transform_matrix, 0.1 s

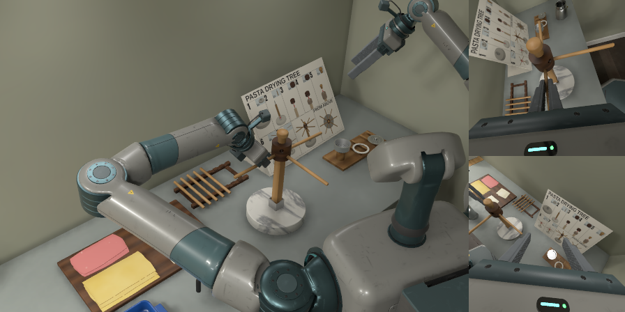R 733 -309 415, 37 49 -79, 80 -60 0, 85. L 594 50 253, 33 -51 -79, -93 -33 -18, 9. Base. Camera -448 525 1156, 74 -27 -61, -35 -94 -1
right matrix: 0.479 0.798 0.367 0.733 0.630 -0.603 0.490 -0.309 0.612 -0.004 -0.791 0.415; gripper: 0.085
left matrix: 0.169 -0.927 0.334 0.594 -0.796 -0.328 -0.509 0.050 0.582 -0.180 -0.793 0.253; gripper: 0.009
base: 0.000 0.000 0.000

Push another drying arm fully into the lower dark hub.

right matrix: 0.479 0.798 0.366 0.734 0.630 -0.603 0.489 -0.309 0.611 -0.003 -0.792 0.415
left matrix: 0.164 -0.926 0.341 0.592 -0.783 -0.332 -0.526 0.054 0.601 -0.181 -0.779 0.251; gripper: 0.000
base: 0.000 0.000 -0.001
